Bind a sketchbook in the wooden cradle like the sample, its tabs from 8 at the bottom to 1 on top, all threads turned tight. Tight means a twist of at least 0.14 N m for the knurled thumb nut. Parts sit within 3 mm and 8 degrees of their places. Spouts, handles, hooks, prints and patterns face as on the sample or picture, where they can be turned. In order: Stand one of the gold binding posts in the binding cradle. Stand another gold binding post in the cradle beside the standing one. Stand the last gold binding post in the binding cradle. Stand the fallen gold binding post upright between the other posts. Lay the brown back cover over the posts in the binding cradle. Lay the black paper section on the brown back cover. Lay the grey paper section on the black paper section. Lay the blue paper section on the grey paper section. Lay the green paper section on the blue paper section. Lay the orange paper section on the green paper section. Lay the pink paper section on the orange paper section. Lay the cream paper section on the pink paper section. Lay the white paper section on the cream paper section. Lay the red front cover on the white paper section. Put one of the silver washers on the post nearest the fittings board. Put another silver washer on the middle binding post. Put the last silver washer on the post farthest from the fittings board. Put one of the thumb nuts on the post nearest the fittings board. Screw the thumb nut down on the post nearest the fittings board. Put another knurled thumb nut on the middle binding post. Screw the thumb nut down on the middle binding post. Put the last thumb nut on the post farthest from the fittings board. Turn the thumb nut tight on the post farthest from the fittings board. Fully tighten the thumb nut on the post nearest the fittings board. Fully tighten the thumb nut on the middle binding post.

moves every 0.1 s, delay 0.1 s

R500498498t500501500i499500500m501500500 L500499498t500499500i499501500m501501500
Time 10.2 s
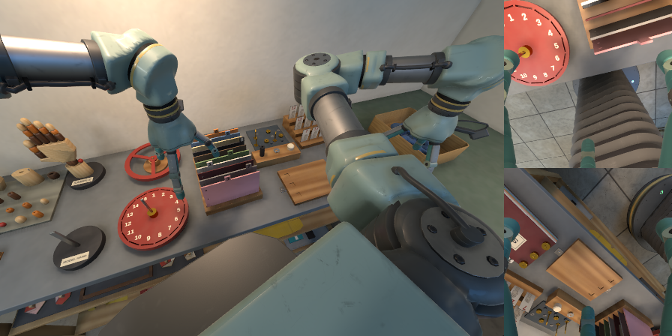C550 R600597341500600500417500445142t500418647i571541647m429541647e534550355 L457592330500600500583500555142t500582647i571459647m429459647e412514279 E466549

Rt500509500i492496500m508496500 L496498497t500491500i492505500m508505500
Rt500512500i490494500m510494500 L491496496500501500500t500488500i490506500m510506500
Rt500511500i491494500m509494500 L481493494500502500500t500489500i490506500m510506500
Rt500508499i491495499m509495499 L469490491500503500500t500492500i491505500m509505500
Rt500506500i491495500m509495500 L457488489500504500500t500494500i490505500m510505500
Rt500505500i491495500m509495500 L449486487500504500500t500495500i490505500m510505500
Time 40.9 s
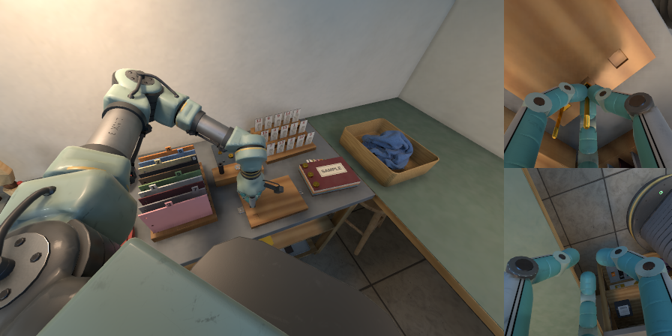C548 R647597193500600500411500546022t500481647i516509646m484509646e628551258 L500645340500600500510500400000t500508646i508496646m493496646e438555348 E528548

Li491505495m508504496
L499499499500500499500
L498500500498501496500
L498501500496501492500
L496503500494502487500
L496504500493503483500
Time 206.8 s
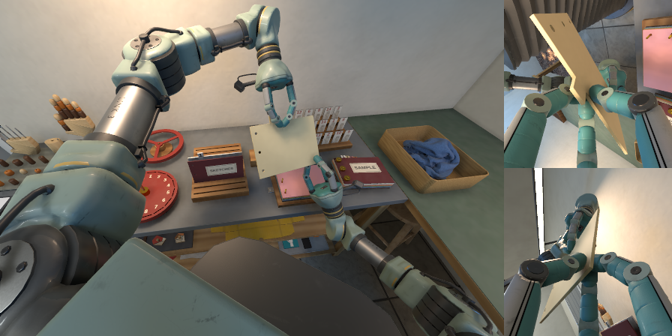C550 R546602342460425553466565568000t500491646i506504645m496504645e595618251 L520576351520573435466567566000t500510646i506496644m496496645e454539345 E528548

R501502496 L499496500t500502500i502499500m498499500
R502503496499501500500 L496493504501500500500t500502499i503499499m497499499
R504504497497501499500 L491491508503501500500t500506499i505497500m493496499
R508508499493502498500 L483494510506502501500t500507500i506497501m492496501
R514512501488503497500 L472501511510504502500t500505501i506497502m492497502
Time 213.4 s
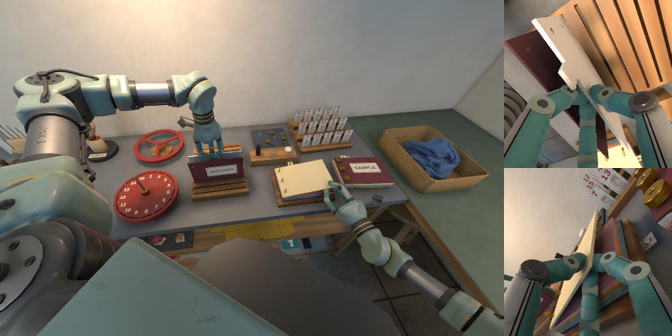C550 R571640347468502595502600499000t500490646i506504645m496505645e615612231 L466621367500600500485500599000t500510646i504496645m494496645e406550332 E528548

R507497497488499496500t500498500i502501500m498501500e514482503 L507472499
R515497497490499497500t500497500i503501499m498501499e517478504 L514463501
R524498496t500492500i507503500m491504499e511489495 L522454502
R525496496498500500500t500490500i509505501m487505500e504501489 L530447503
R520491496503500501500t500494500i508504501m486505500e503502491 L537443503
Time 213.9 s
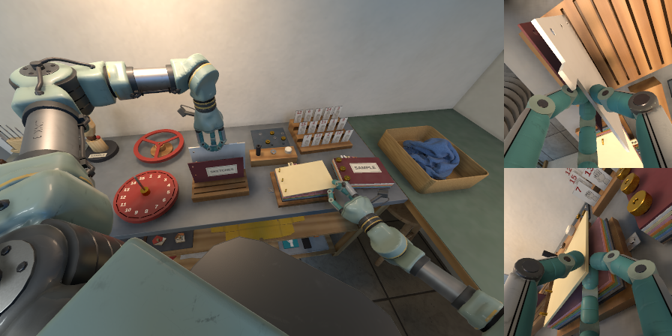C550 R575640347468516593507599486009t500485646i510506645m492508646e620607231 L470610368500600500485500599000t500510646i504496645m494496645e409546333 E528548

R512481497508498503500m488503501e507491500 L540443503
R506471497513497505500m492502500e511481507 L541443503499499500500
R499467495517495507500m495500500e509482509 L540448501497498499500
R490469492519494508500m500499500 L539456498494498499500
R481475489520494509500m503498500 L536468492489496498500
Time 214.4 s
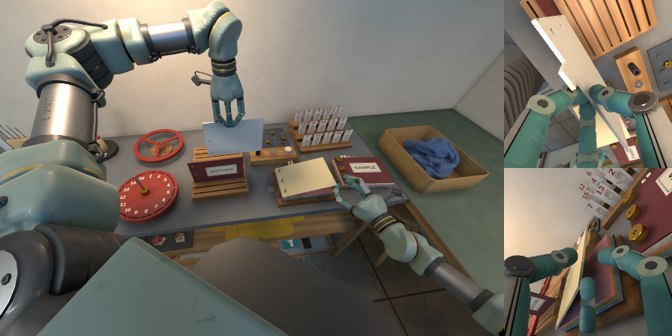C550 R581632346465503594503600498030t500479646i518510646m476513646e623603229 L486587370500600499484501599000t500510646i504496645m494496645e423533338 E528548

R475479488521494509500m504498501 L534479488484495497500
R472482487521494509500m504497501 L531488484480493497500
R471483488521494509500 L530494482478493496500
R470483488521494509500m501497500 L530496481478492496500
R470482489522495509500t500500501m499497501 L529496481477492496500
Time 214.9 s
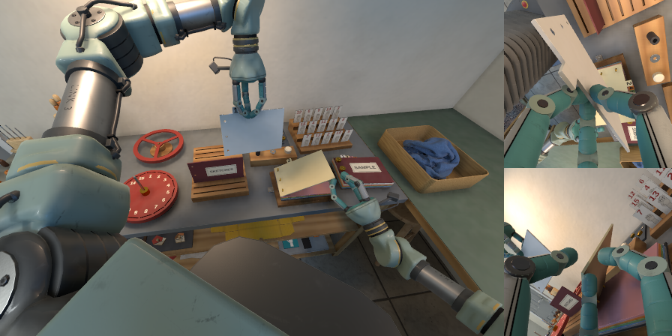C550 R572623342459471587489596526026t500479646i518510646m483512646e618608232 L501578365505597476477524594000t500510646i504496645m494496645e438529341 E528548

R470483489522495508500 L529496480477492496500
R470483489521495508500m496498501 L529497480477492496500
R470483489521495508500m495498501 L528497481478492496500
R471483489520495509500m494498501 L525497482480493497500
R473481493518495508500m494498501 L520497485484495497500
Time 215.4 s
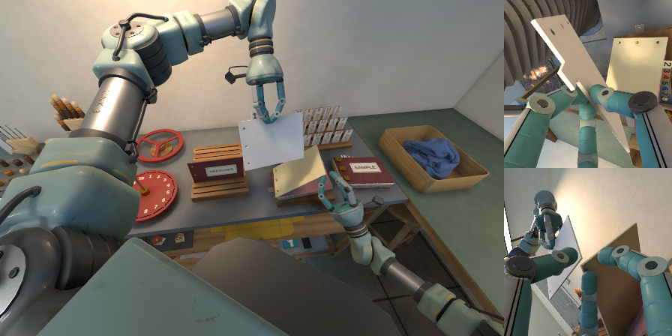C550 R558615336458439568474579555024t500479647i518510646m484509646e604618239 L515577355515582444468557576000t500510645i504496645m494496645e451536344 E528548

R476480499513496506500m496501501 L515498488488496498500
R480480503509498503500m500502500 L509498492
R487482505m502502500 L504498495496498499500
R493487504
hold
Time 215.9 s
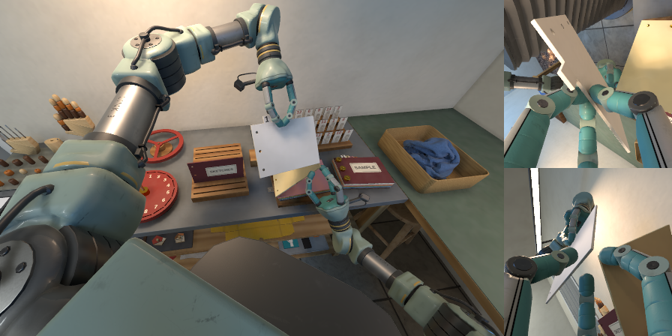C550 R550608336460427556467568565027t500479647i519511646m481510647e598620244 L520576351520573434466568565000t500510645i504496645m494496645e454539345 E528548

hold
R499498500
Ri498500500
hold
Ri497501500
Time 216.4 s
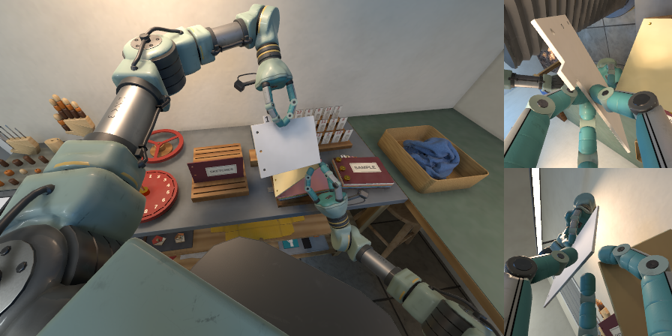C550 R549607337460427556467568566027t500479647i520509646m482510647e597620245 L520576352520573434466568565000t500510645i504496645m494496645e454539345 E528548

hold
Ri497502500 L499499497
hold
hold
Ri498503500
L499499498
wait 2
R496494503500498501500t500506500i498501500m505497500
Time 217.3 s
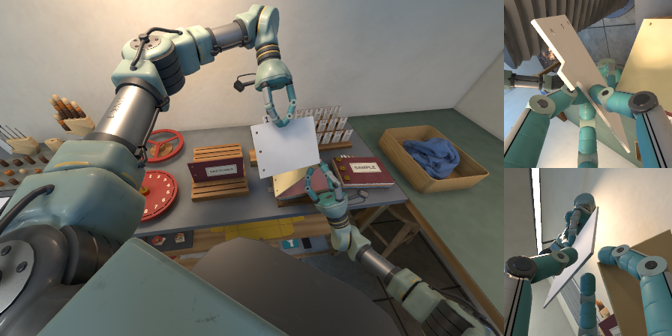C550 R549607337460427556467568566026t500479647i519510647m482510647e597620245 L520576351520573434466568565000t500510645i504496645m494496645e453539345 E528548

R492490508500498502500i499501500
R490486511501498502500t500506500m505497500
R490485510t500506500i499501500m505497500
R493489507500499501500t500506500m505497500
R496493503t500506500m505497500
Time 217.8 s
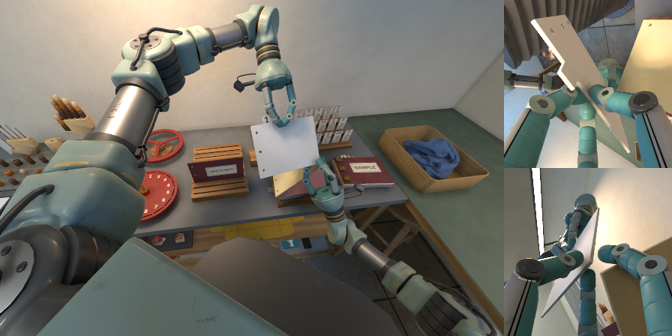C550 R547603341460426554465567566017t500487647i520509647m488507647e596619248 L520576351520573434466568565000t500510645i504496645m494496645e453539345 E528548

R498496501m501499499
Rt500511493i484493492m513492491
Rt500521486i471486482m525484480
Rt500527479i465482473m532479469
Ri474484479m525479475
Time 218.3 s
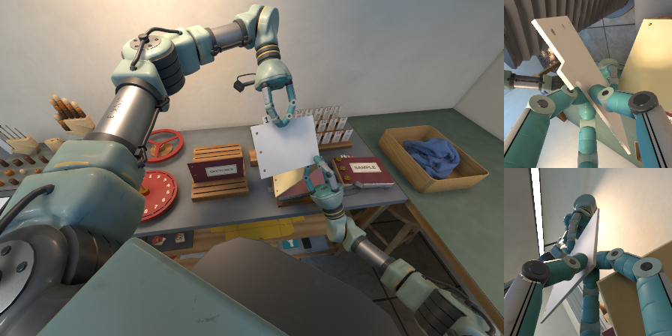C550 R546602342461426554464567565001t500492645i510506643m498506643e595618250 L520576352520573434466568565000t500510645i504496645m494496645e453539345 E528548

Rt500527481i477484482m522479478
Rm521479478
Rt500526482m521478478
hold
Rt500526481m520477478
hold
hold
Rt500527481i479484483m519477478
hold
hold
Rt500527480m518476478
hold
Ri480484484m518475479
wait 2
Rt500528479i481484484m516475478
hold
Ri482485485m516474479
hold
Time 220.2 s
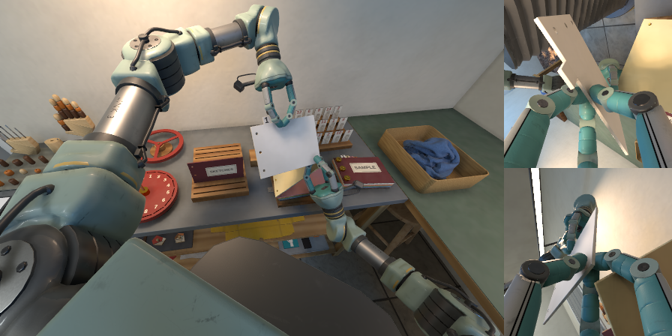C550 R546602342461426554464567565000t500491646i510505643m498504643e595618250 L520576351520573434466568565000t500510645i504496645m495496645e453539345 E528548

hold
Rt500529478i483485486m515474479
hold
Rm514473480
hold
Ri484485487m513472480
hold
hold
hold
hold
Rt500530477i485484488m512473481
hold
hold
hold
hold
hold
Ri486483488
hold
hold
Rt500531476i487483488m512474482
hold
hold
hold
hold
hold
Ri488482488m511474483
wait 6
Rt500532475i489481489m511475484
hold
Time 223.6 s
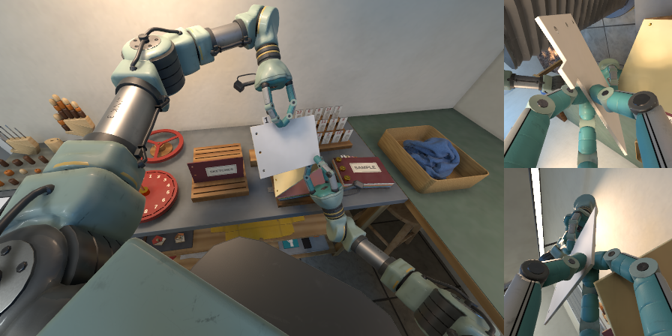C550 R546602342461426554464567565000t500491646i510504643m498504643e595618250 L520576351520573434466568565000t500510645i504496645m495496645e453539345 E528548

hold
hold
hold
hold
hold
hold
hold
hold
hold
hold
hold
hold
hold
Rt500532474m510475484
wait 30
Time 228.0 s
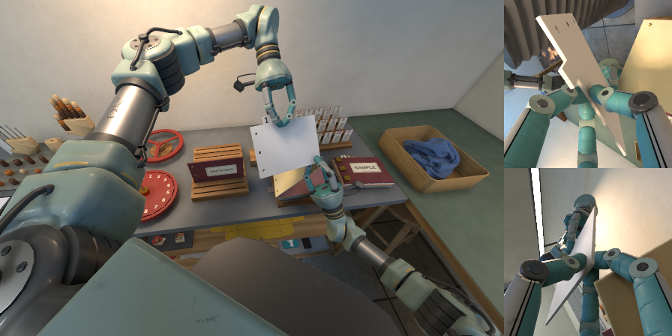C550 R546602342461426554464567565001t500491646i510504644m498504644e595618250 L520576351520573434466568565000t500510645i504496645m495496645e453539345 E528548

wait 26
Rt501532473m509475485
hold
hold
hold
hold
hold
hold
hold
hold
hold
hold
hold
hold
hold
hold
hold
hold
hold
hold
hold
hold
hold
Rt500521486i492489493m508485491
Rt500504498i499498499m501497499
Rt500499500i501500500m499501500
Rt500498500i502501500m498501500
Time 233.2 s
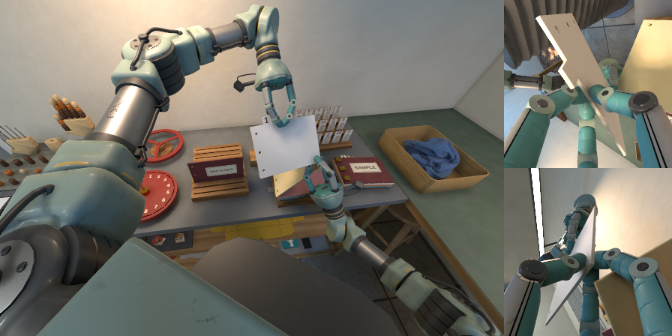C550 R546602342461426554464567565003t500489646i511504644m498505644e595618249 L520576351520573434466568565000t500510645i504496645m495496645e453539345 E528548

Rt500498499i502502500m496502500
Rt500497499i502502500
Rm496501500
Ri500502500
Ri499502499m499500500
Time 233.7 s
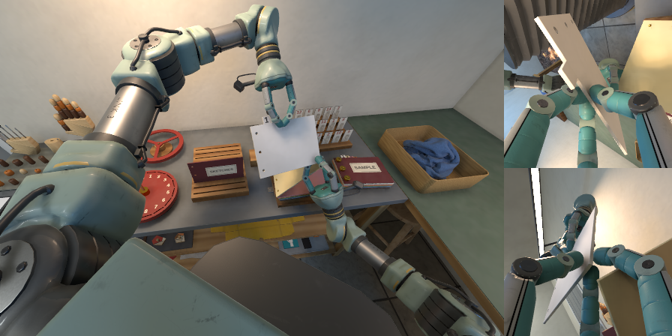C550 R546602342461426554464567565012t500485645i517505644m494507644e595619249 L520576351520573434466568565000t500510645i504496645m495496645e453539345 E528548

Ri499503499
Ri498503499 L500498498
R501499499499501501500 L499496500
R503501499498503503500i497503500 L498493503
R506503500496504505500 L497491505
